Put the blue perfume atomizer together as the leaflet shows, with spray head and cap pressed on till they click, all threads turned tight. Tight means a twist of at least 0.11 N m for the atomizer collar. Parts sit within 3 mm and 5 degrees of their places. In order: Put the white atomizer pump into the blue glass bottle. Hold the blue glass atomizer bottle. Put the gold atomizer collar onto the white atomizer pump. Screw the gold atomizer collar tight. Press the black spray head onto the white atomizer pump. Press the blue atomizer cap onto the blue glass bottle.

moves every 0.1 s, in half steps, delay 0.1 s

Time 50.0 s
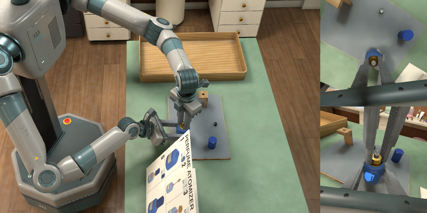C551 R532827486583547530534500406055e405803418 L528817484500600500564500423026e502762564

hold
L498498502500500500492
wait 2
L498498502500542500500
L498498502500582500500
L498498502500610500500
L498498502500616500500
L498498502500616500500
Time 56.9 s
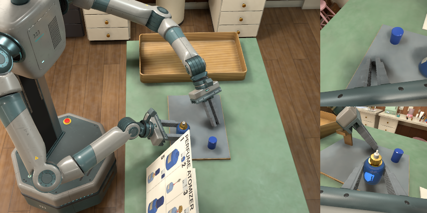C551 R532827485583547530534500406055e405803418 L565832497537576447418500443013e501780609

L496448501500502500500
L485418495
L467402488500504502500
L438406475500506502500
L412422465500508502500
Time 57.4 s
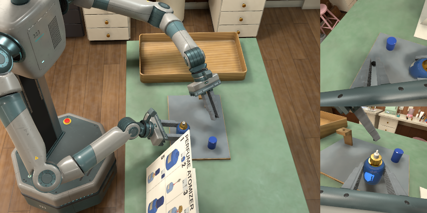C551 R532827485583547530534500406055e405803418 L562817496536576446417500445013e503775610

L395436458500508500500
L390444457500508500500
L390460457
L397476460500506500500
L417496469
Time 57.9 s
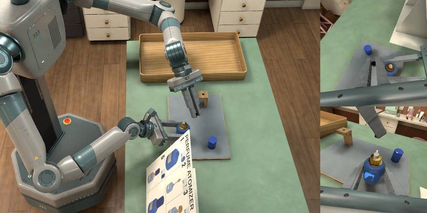C551 R532827485583547530534500406055e405803418 L539805487533576444414500449013e504772607

L443506478
L470506489500502502500
hold
hold
hold
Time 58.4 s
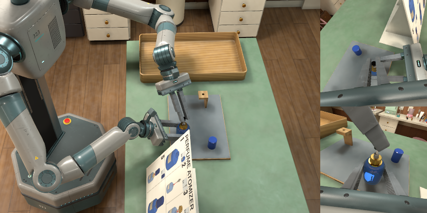C551 R532827485583547530534500406055e405803418 L529805483532577444413500451013e504774603

L500502500
L500506498
L500508498
L498508500
L498510502
L498516500
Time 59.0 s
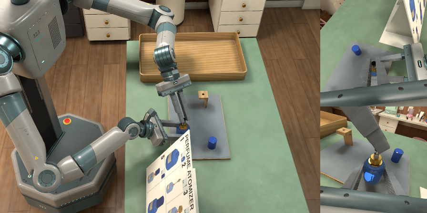C551 R532827485583547530534500406055e405803418 L529806482532577444413500451013e504774603

L498518500
L498522500500500500500e498506500
hold
hold
L498506500
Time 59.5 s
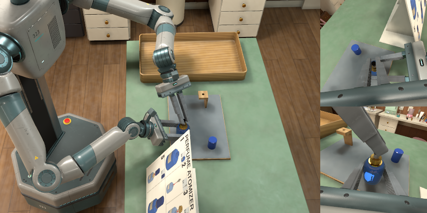C551 R532827485583547530534500406055e405803418 L529808482532576443413500451013e503775603

L498500500
L498496500
L498494500
hold
hold
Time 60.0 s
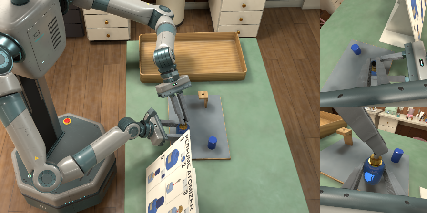C551 R532827485583547530534500406055e405803418 L529808482532576444413500451013e504775603

L498494500500500500540
L498494500500500500540
L498494500500500500540
L498498500500500500510
hold
hold
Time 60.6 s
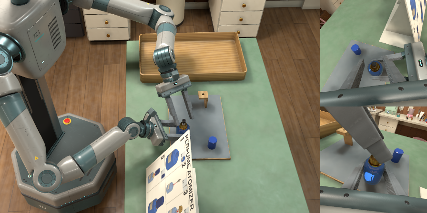C551 R532827485583547530534500406055e405803418 L529808482532577444413500451056e504774603

L497486505500498500500
L494462511500496502500
L512460508505488503500
L544484494510474508500
L575520476512464512500
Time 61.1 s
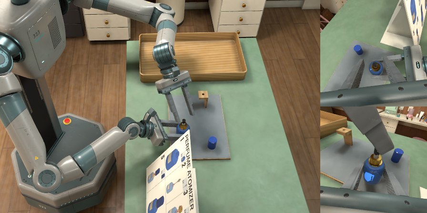C551 R532827485583547530534500406055e405803418 L530803483533578447415499447056e505772602

L593548465512458512500
L599560461512458510500
L597564462512460508500
L585558466509466504500
L562544474507476503500
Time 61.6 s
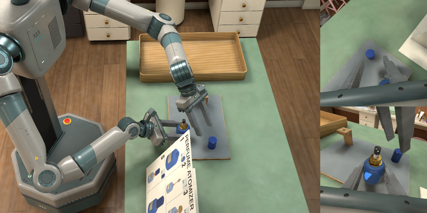C551 R532827485583547530534500406055e405803418 L551814475539586466435498424056e504770582

L538526485504486499500
L519510494
hold
hold
hold
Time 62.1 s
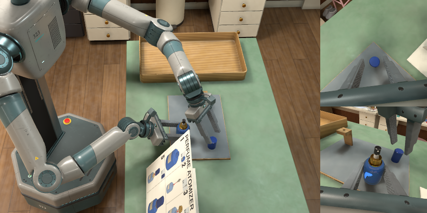C551 R532827486583547530534500406055e405803418 L558819472541587471442500418056e502769571

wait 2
L500514500
L502530498
L503544495
L505546495
L504540497
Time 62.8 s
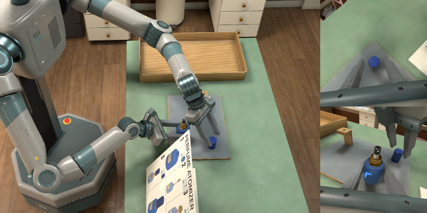C551 R532827485583547530534500406055e405803418 L559824471541586471442500418056e501771570

L502530498
L500516500
hold
hold
L498498502500500500460
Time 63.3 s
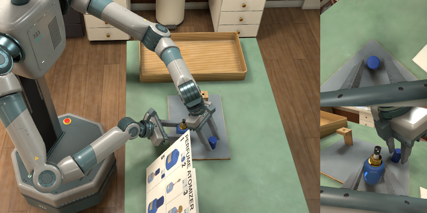C551 R532827485583547530534500406055e405803418 L559830471541586471442500418056e499773569

L498498500500500502460
L498498500500500502460
L498498500498500500490
L498494502498500500490
L495478505500504500490
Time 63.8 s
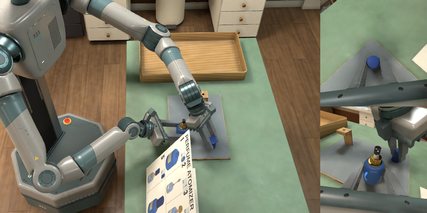C551 R532827485583547530534500406055e405803418 L559830470540587471442500418033e499773569

L487454508500510500500
L480424512500516500500
L473402517500520502500
L459394522502526502500
L444398527502530502500
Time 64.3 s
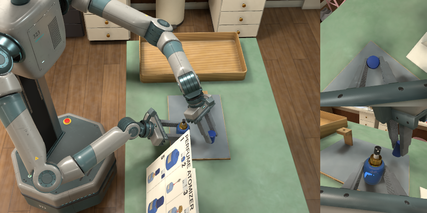C551 R532827486583547530534500406055e405803418 L556819472538587468436500423033e502769574

L424412530500534502500
L410426533500534502500
L403454536500534502500
L403480536500530500500
L423500533500522500500
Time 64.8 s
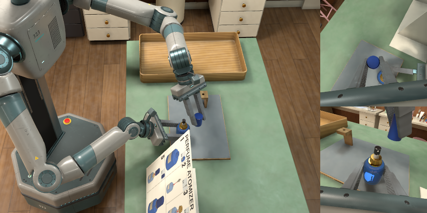C551 R532827486583547530534500406055e405803418 L540800478530587460419500441033e507763587

L445508522498514502500
L472506511
hold
L496500503
L498500502
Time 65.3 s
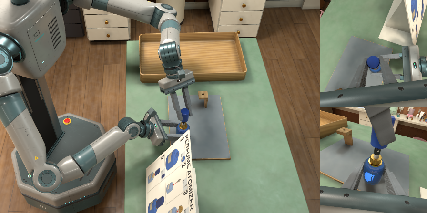C551 R532827486583547530534500406055e405803418 L529801483525586456413499450033e507766594

hold
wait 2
L498514500502500498500
L498530500
L498538500
L498536500
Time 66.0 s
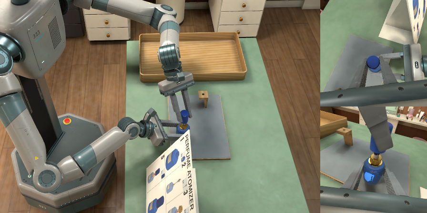C551 R532827486583547530534500406055e405803418 L529804483525587457413500450033e506767594

L500528502
L498524502
L498520502
L498520502
L498522500
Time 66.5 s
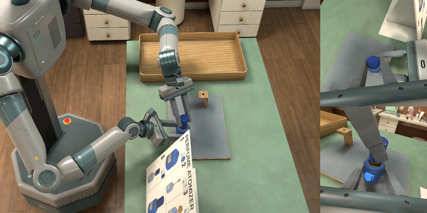C551 R532827486583547530534500406055e405803418 L529811483525587457413500450033e505771594

L498522500
L498516500
hold
L498508502
L498500500
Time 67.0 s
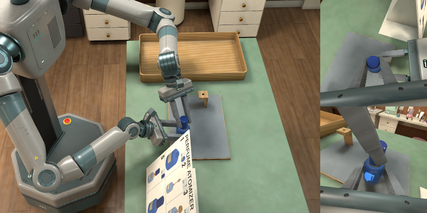C551 R532827486583547530534500406055e405803418 L529813483525586456413500450033e504772595

L498496500
L498494500
hold
hold
L498496500
R498502502500500500527 L498498500500500500523
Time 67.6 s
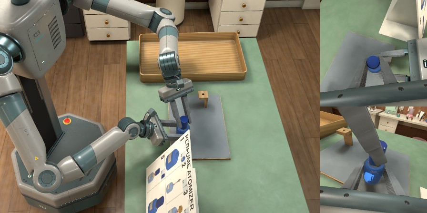C551 R532827485583547530534500406055e405803418 L529813483525587457413500450033e505772594

hold
hold
R500496500
R496494499 L499496504
R480486493 L496476509
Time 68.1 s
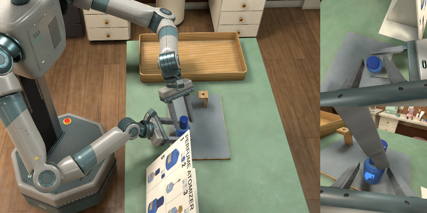C551 R532828486583547530534501406082e405803419 L529813482525587457413500450056e505772594

R461474487 L491450516
R437456479e459478457 L484418525
R422440474 L478396533
R420426472 L474388537
R429422477 L477394539
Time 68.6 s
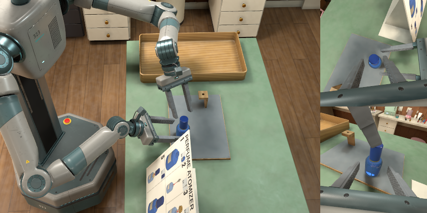C551 R521819481583547530534500406082e398800412 L527798487525586457413501450056e507766597

R446434483 L481416532
R464454490 L488442523
R481476495 L494470511
hold
L496496503
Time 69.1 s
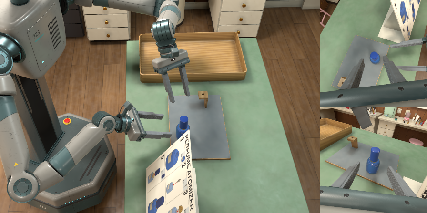C551 R511808478583547530534500406082e392794405 L524783492525587457413500450056e509757600

hold
hold
L498498502
hold
hold
L501498504
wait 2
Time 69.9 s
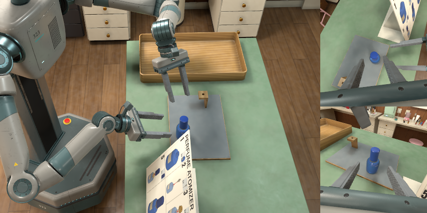C551 R511808478583547530534500406082e391794404 L524783492525587457413500450056e509757600

hold
hold
hold
hold
hold
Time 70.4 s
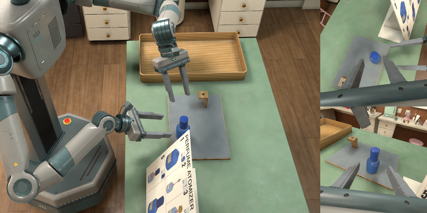C551 R511808478583547530534500406082e391794404 L524783493525587457413500450056e509757600

hold
hold
hold
hold
hold
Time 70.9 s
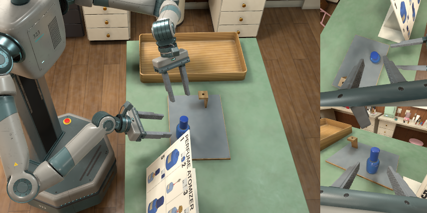C551 R511808478583547530534500406082e391794404 L524783493525587457413500450056e509757600

done
